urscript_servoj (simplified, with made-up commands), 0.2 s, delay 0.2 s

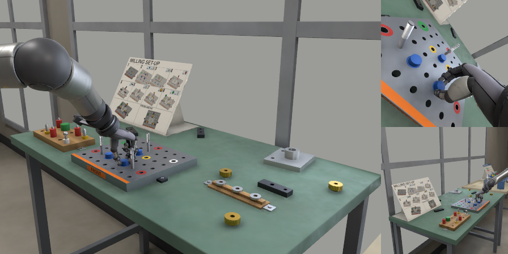R joints 124 76 30 115 44 45 -104, 475 -311 39, 0 0 -100, 97 -25 0, 17, tips 12 24 104, 19 53 105, 5 54 105, -8 36 47. Torso joints 755. Base. Camera -260 -967 421, 83 49 -28, 51 -86 0
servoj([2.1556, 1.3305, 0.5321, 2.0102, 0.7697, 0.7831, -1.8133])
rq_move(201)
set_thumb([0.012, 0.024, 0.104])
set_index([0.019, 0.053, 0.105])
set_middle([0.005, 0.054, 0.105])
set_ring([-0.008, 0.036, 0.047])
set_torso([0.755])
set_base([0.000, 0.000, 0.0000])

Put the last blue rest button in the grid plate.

servoj([2.1520, 1.3288, 0.5313, 2.0089, 0.7648, 0.7804, -1.8084])
rq_move(174)
set_thumb([0.012, 0.019, 0.105])
set_index([0.020, 0.058, 0.105])
set_middle([0.005, 0.058, 0.106])
set_base([0.000, 0.000, 0.0001])
